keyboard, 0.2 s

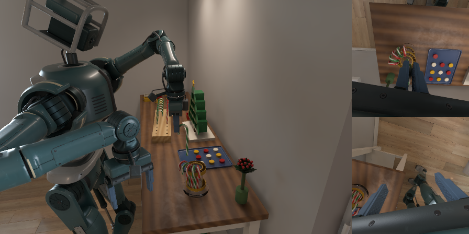R -129 439 483, 0 100 0, -80 0 -60, 96. L -7 385 774, 0 100 1, 3 -1 100, 8. Base. Camera 679, -1 40 92, 100 3 0

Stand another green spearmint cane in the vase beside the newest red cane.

L> f4 w1 x3
